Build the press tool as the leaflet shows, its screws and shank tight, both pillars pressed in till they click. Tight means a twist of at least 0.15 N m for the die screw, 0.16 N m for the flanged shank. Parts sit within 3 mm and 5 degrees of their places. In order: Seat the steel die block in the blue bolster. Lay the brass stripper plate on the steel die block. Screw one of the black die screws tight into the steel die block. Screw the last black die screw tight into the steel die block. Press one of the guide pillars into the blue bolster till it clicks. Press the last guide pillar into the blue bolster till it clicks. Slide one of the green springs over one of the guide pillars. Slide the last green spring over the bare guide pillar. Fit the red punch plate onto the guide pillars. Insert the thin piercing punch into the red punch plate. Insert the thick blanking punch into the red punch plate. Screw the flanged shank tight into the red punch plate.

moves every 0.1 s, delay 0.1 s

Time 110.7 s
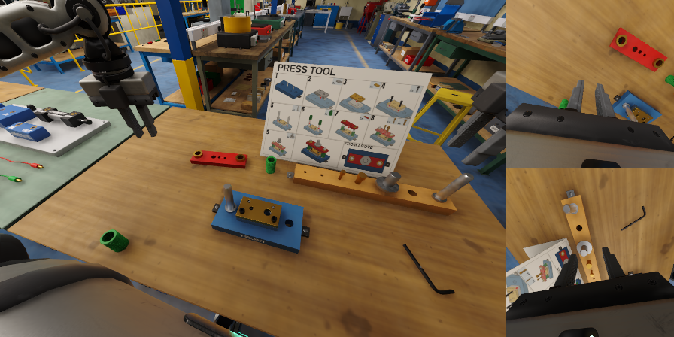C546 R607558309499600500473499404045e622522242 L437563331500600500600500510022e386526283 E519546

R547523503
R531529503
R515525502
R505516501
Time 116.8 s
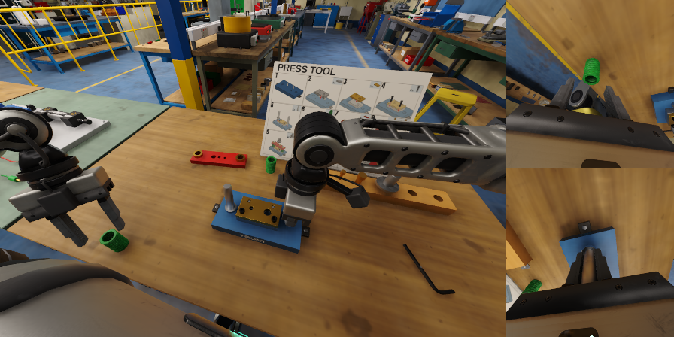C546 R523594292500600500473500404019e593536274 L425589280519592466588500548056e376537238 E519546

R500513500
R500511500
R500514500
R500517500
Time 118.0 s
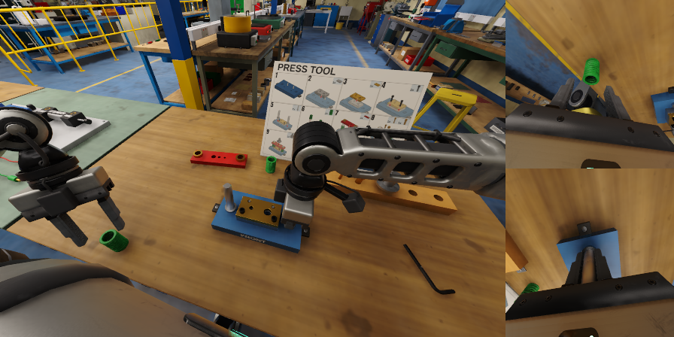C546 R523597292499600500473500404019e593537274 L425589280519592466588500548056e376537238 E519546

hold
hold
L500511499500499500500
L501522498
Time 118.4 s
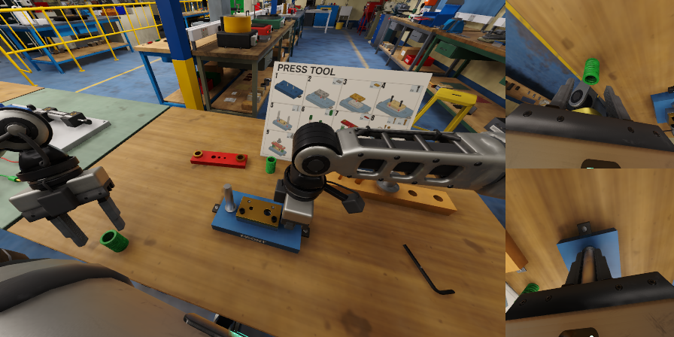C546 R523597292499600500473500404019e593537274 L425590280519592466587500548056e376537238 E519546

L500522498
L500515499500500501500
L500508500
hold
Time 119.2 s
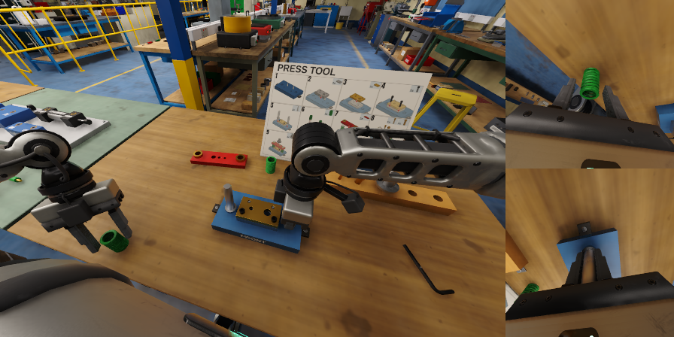C546 R523597292500600500473500404019e593537274 L425598280518592466587501549031e376535239 E519546

L500500499500500500490
L500500499500500500490
L500500500500500500490
L500500500
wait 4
R500497500500500500513 L501486500e500505497
R500495500 L504472501
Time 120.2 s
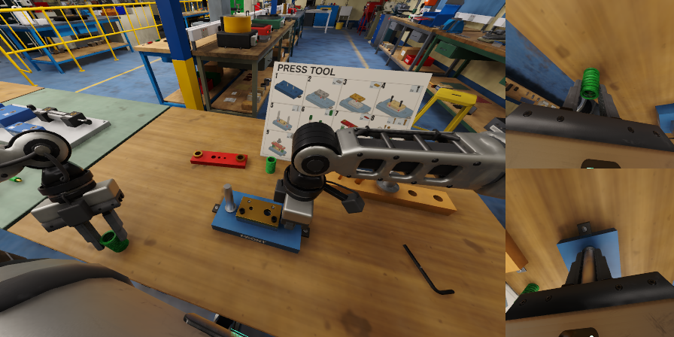C546 R523597292500600500473500404019e593537274 L425598280519592466587501549031e376535239 E519546

R500486499499500500500 L515462505
R500474499 L529457510
R501458500 L541461514
R501447500 L549469517500500499500
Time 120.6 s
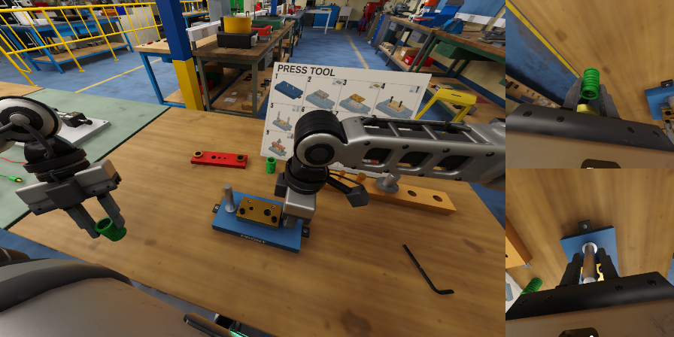C546 R523591292499600500473500404032e593534274 L432583282518592466587501549031e375537245 E519546

R501441499 L554475518
R504441499 L556477519
R515447497 L557479519
R528460495e520473480 L557479519
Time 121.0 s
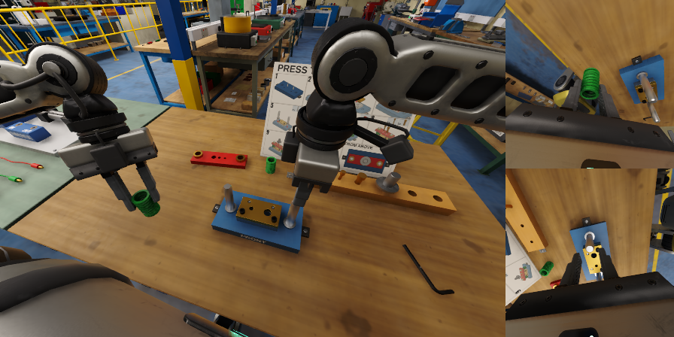C546 R524566292499600500473500404032e593522273 L453572289518592466587501549031e381532273 E519546

R541489492e533485471 L557480519e542482556
R549516491e540506467 L556483519e544481548
R552530490e541521465 L549491516
R552532490e539524461 L539500513
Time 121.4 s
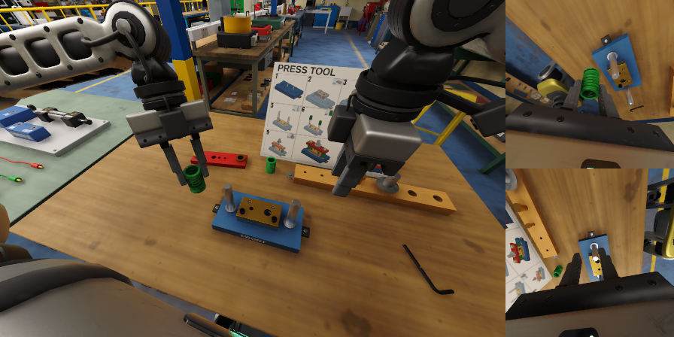C546 R540560289499600500473500404032e606517262 L477563298518592466587500549031e398525298 E519546

R552530489e535522457 L522506508
R553528489e531520453 L509508504
R554527489e525518452 L502507501
R553526490e521515451 L500504500
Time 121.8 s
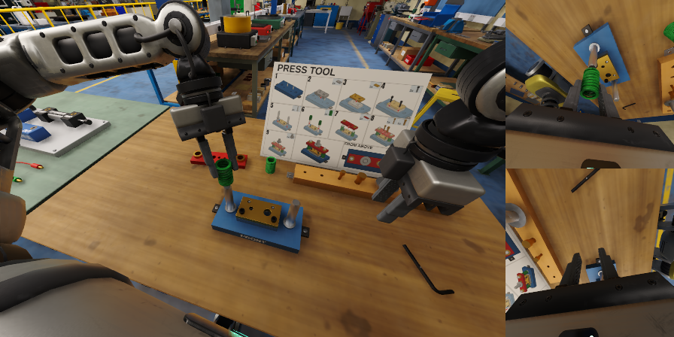C546 R565574284499600500473499404032e624529238 L488565301519592466587500549031e408524305 E519546

R550524490
R544521491
R531514494 L500501500
R518508496
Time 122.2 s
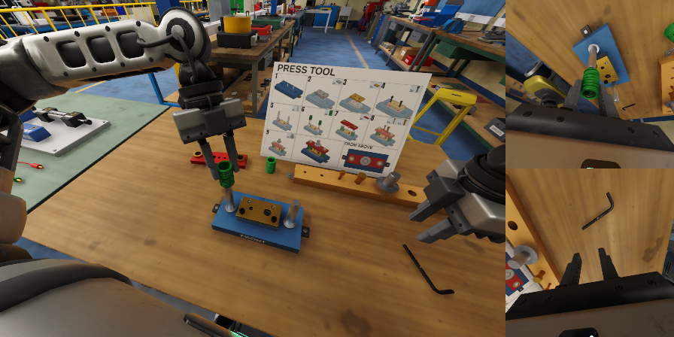C546 R584583281499600500473499404032e628533224 L488566301519592466587500549031e407524305 E519546

R508503499
R503501500
hold
hold
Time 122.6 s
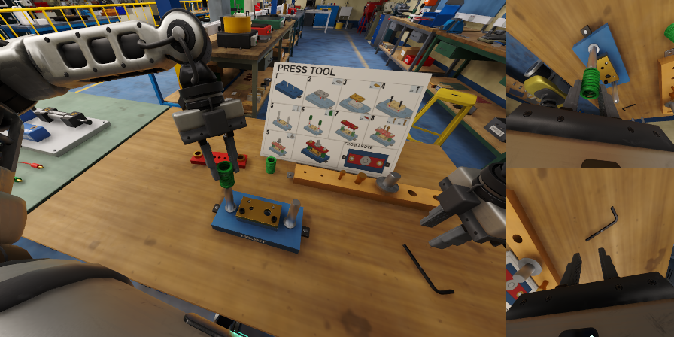C546 R589585280499600500473500404032e629533220 L488566301519592466587500549031e408524305 E519546

L499505500
L498510499
L499512499
L500511500
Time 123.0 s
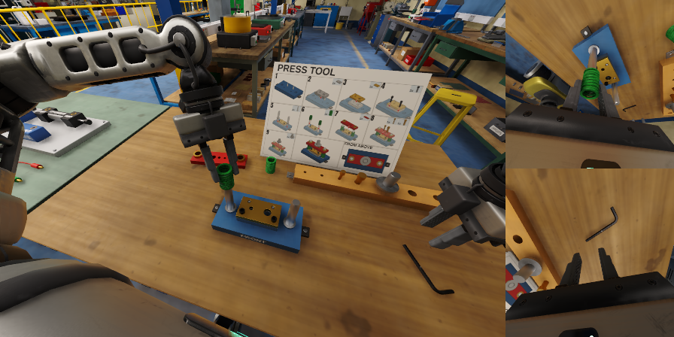C546 R589585280500600500473499404032e629533220 L488568301519592466587500549031e407525305 E519546

L500516500
L500522500
L500526500
L500527500
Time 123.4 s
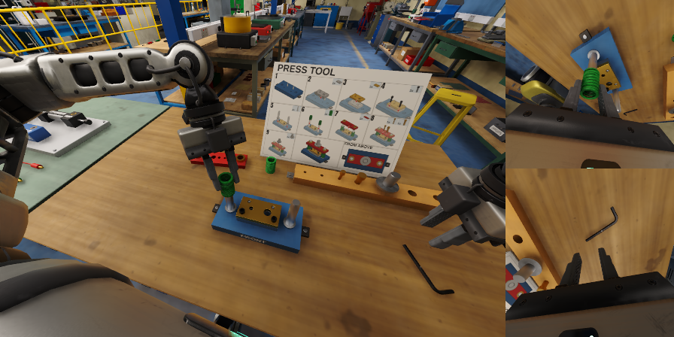C546 R589585280500600500473500404032e629533220 L488575301519592466587500549031e407528305 E519546

L500527500
L500525500
L500519500
L500513500
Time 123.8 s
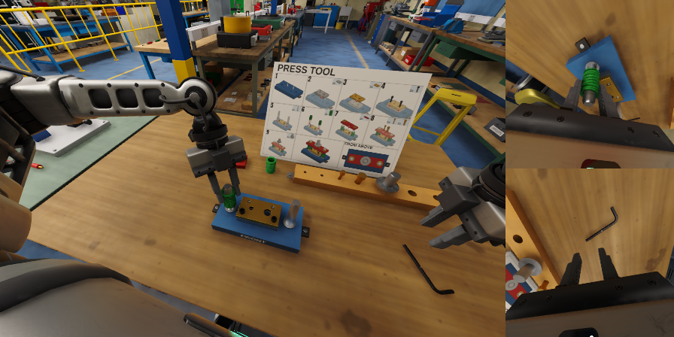C546 R589585280500600500473500404032e629533220 L488587301519592466587500549031e407533305 E519546

L500507500
hold
hold
L500501501501500500514
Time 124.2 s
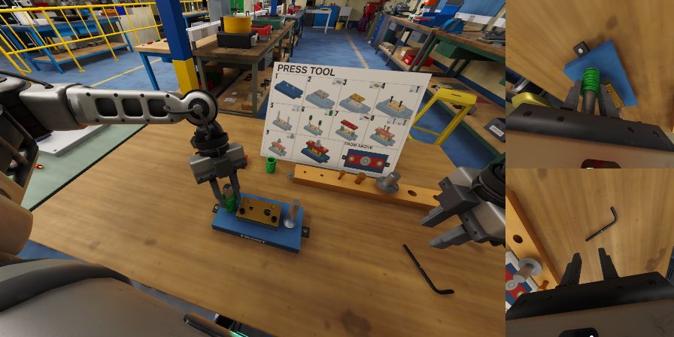C546 R589585280500600500473500404032e629533220 L488590301519592466587500549031e407534306 E519546

hold
hold
hold
Re501500500 L500493500e500493500
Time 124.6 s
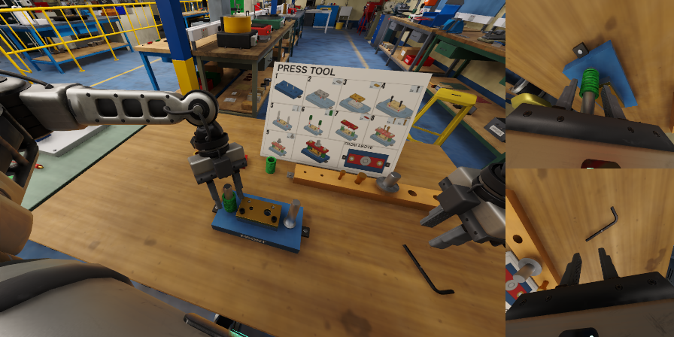C546 R589585280500600500473499404032e629533220 L488591301519592467587500549045e407534305 E519546

L500481500
L500466500
L500453500
L506454509504498503511
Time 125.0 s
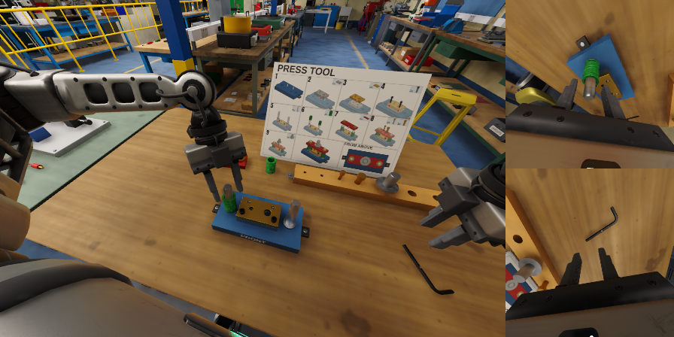C546 R589585280500600500473500404032e629534220 L488581301519592467587500549045e407531305 E519546

L517467526510494507500
L527485541515491510500e540477519
L532501548517490512500e548481520
L533510549516491511500e550486517
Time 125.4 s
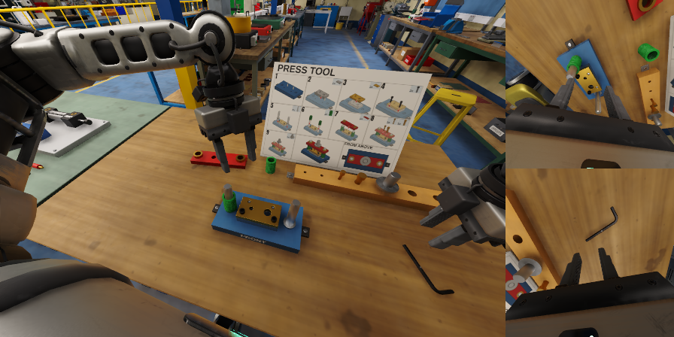C546 R589585280500600500473500404032e629534220 L496569314511598484582500557056e416522310 E519546

L534513549513493508500
L534517548508495505500
L532523543504498503500
L525529534
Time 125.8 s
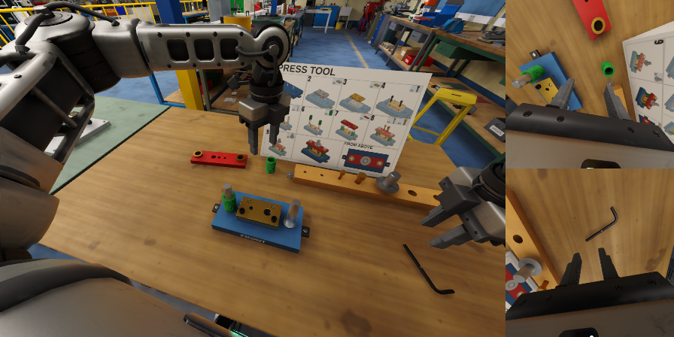C546 R589585280500600500473500404032e629534220 L510574334500600499576501565056e437519317 E519546

L515532520
L506529509
L502520503
L501511501
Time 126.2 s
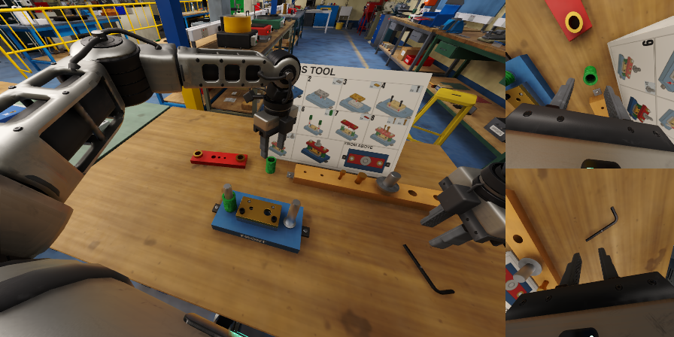C546 R589585280500600500473500404032e629534220 L516586341500600500576500565056e447525319 E519546

L500506500
hold
hold
L500501500
hold
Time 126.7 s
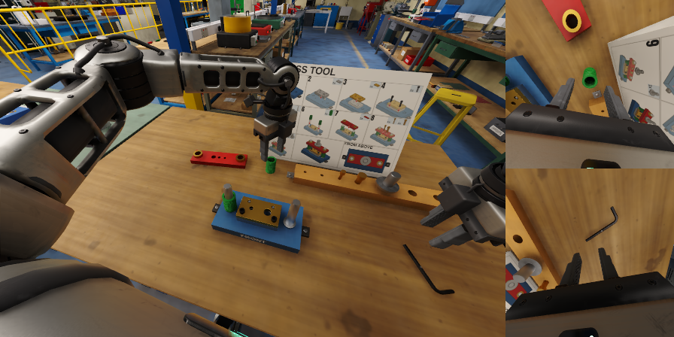C546 R589585280500600500473500404032e629534220 L516588342500600500576500564056e448526319 E519546

hold
hold
L500511500500499500500
L500521500
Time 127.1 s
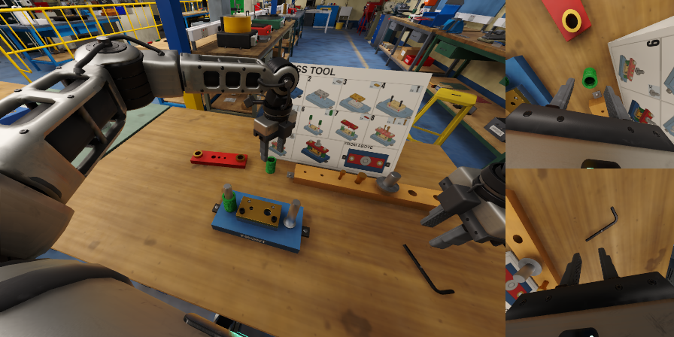C546 R589585280500600500473500404032e629534220 L516589342500600500576500565056e448526319 E519546

L500522500
L501515500
L501508500
L500503500
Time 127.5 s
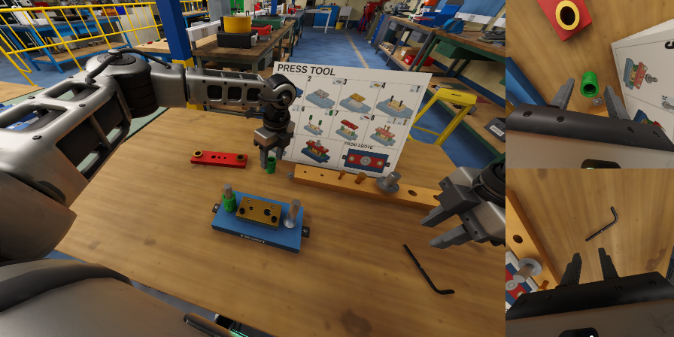C546 R589585280500600500473500404032e629534220 L516597342500600500576500565056e448530319 E519546

hold
L499500500500500500460
L500500500500500500460
L500500500500500500460
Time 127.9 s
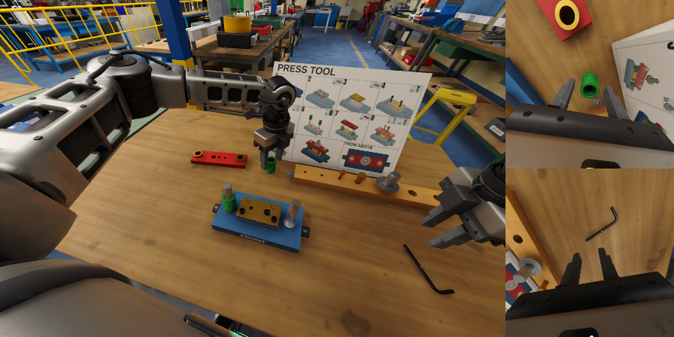C546 R589585280500600500473500404032e629534220 L516597342500600500576500565031e448531319 E519546

L500500500500500500469
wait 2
L500487499
L501472496
L503459486
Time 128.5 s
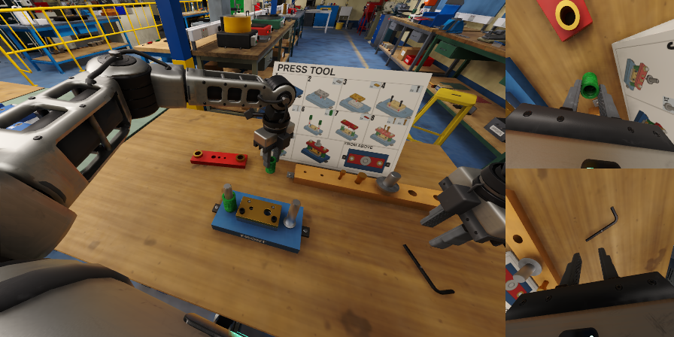C546 R589585280500600500473499404032e629533220 L516594341500600500576500565031e448528319 E519546

L504455473e496474497
L505458461e497474496
L507464452e500478496
L507470447e503481496
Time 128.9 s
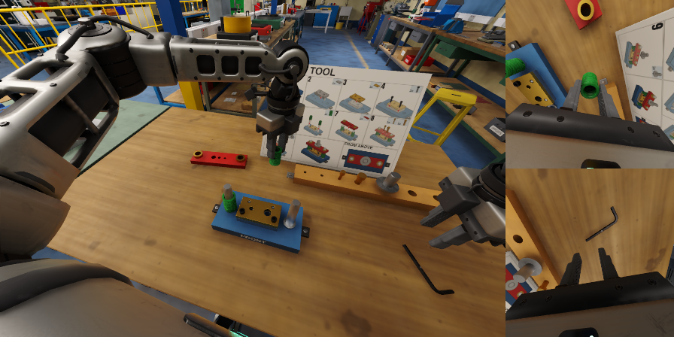C546 R589585280500600500473499404032e629534220 L518576328500600501576500565031e447518318 E519546

L508473446e507482496
L508475445e511481495
L508478445e514481494
L507487452
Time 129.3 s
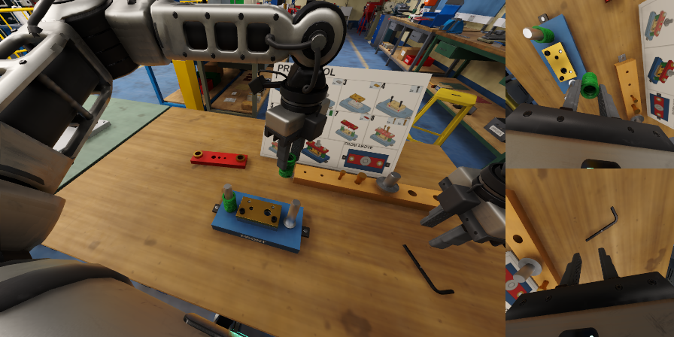C546 R589585280500600500473499404032e629534220 L521566308500600501576500565031e449512316 E519546

L506496462
L503504478
L501508491
L501507498
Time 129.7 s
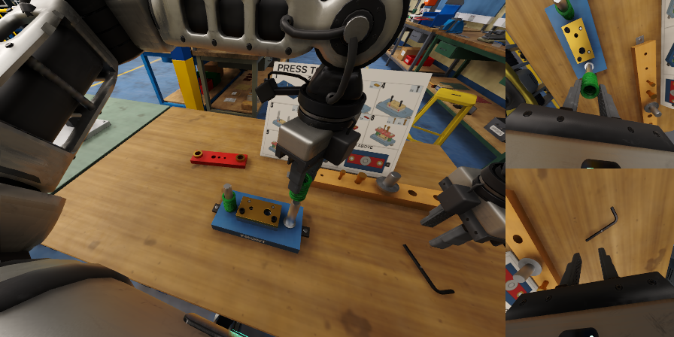C546 R589585280500600500473500404032e629534220 L523563292500600501576500565031e455508315 E519546

hold
L500501500
L500501500
hold
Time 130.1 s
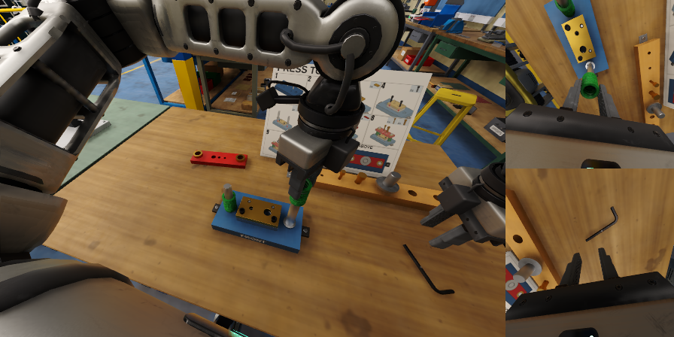C546 R589585280500600500473500404032e629534220 L523565291500600500576500565031e455509315 E519546

hold
hold
L500506501
L500511502501501499500
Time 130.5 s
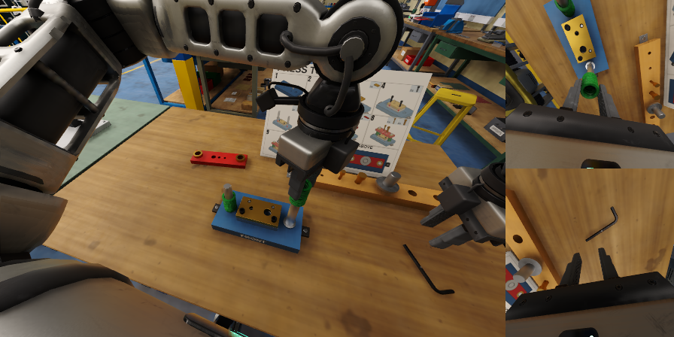C546 R589585280500600500473500404032e629534220 L523565292500600500576500565031e455509315 E519546

L500512502
L500511500
L500516500
L500522500
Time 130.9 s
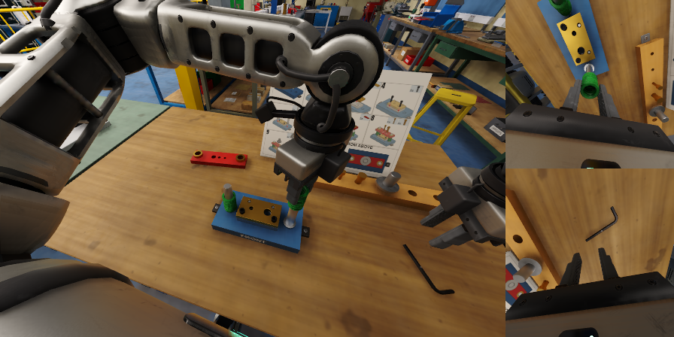C546 R589585280500600500473500404032e629534220 L523572292501600501576499564031e455512316 E519546

L500526500
L500527500
L500527500
L500526500e503510502
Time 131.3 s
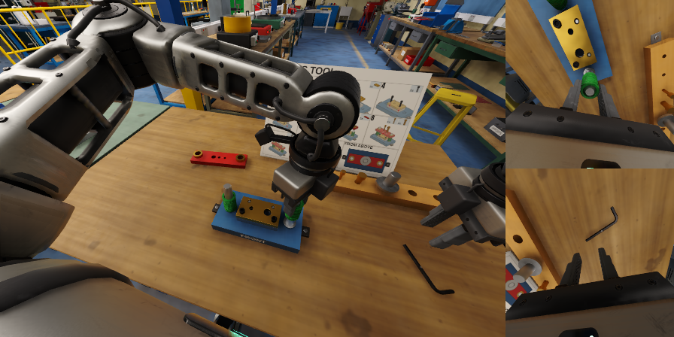C546 R589585280500600500473500404032e629534220 L523583292501600501576499565031e456518317 E519546

L500520500
L500513500
L500507500
hold
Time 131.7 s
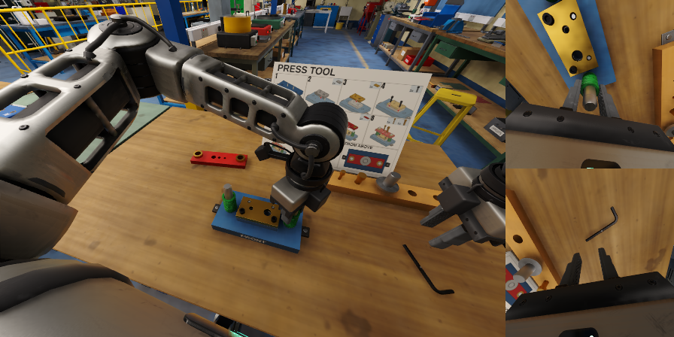C546 R589585280500600500473500404032e629534220 L523590292501600501576499564031e457521318 E519546

hold
L500503499500499500514
hold
L500503500500500500500
hold
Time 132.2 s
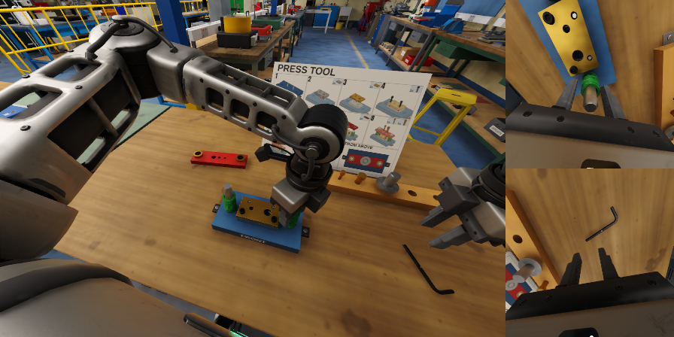C546 R589585280500600500473499404032e629534220 L523590292500600501576499565045e457521318 E519546

L500492500
L500479500
L500464500
L500450500
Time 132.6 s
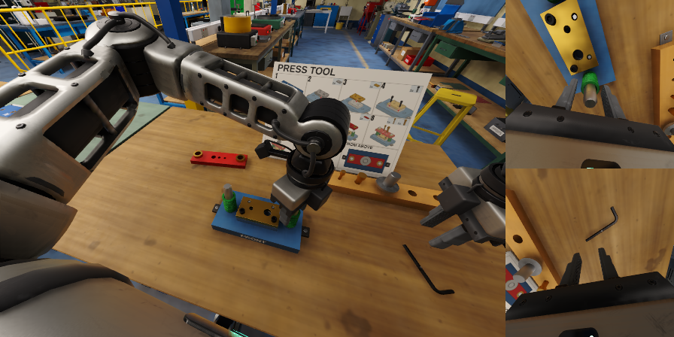C546 R589585280500600500473500404032e629534220 L523585292501600501576499565045e456517317 E519546

L497442503500494500500
L492441509500483500500
L486452516500471500540e480474491
L481469523499459500500e475480492
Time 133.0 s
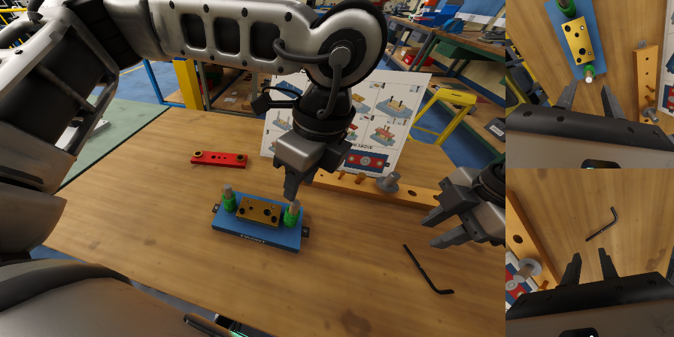C546 R589585280500600500473500404032e629534220 L521561295501600501564498577050e450505314 E519546

L477488527499451500500e472489494
L476501529500449500500e473496496
L477509529500449501500e475500497
L477512528500449500500e476502497
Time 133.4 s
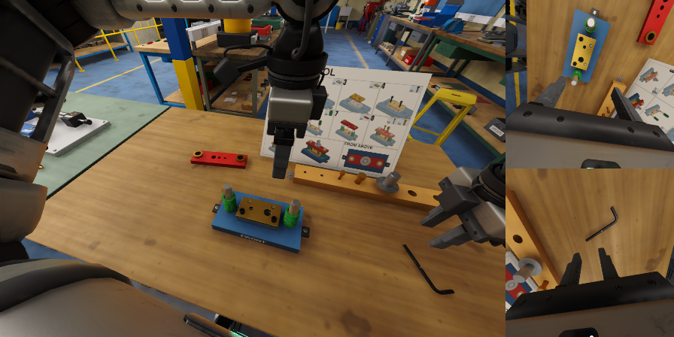C546 R589585280500600500473500404032e629534220 L513556304500600501508499600085e441503312 E519546

L477514528500449500500e477503496
L477515528500449500500e478504496
L477514528500449500500e480504496
L477514528500449500500e481504496
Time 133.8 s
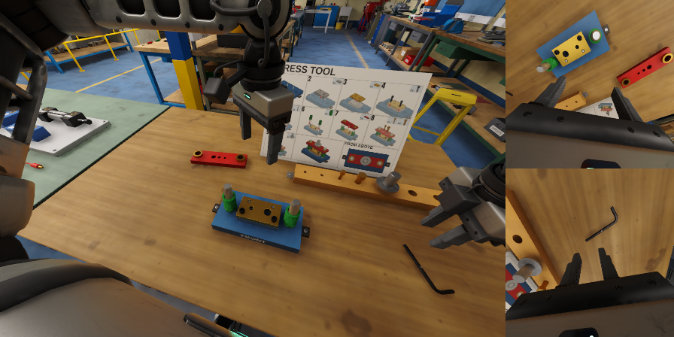C546 R589585280500600500473500404032e629533220 L502562318500600500430500572085e429504310 E519546

L477514528500449500500e483504496
L477514529500448500500
L477514528501448500500
L477514528501449500500
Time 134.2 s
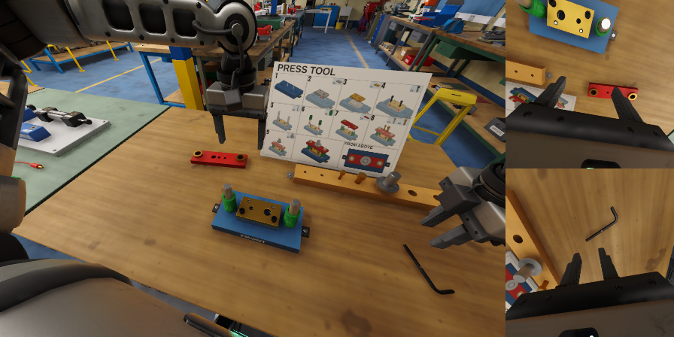C546 R589585280500600500473500404032e629534220 L493567328500600499401500513085e424506309 E519546

L477514528500449500500
L477515528500449500500e492504498
L477516528500449500500e495503499
L477517529500449500500
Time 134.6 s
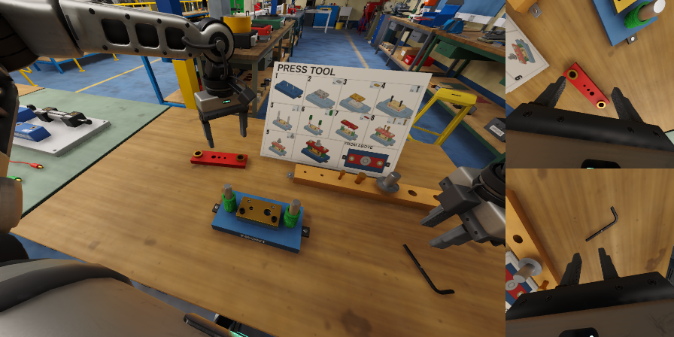C546 R589585280500600500473500404032e629534220 L483574340500600500419500441085e419508308 E519546

L479521526500454500500
L482523521501461501500
L488520514501473501500
L494515508500486500500
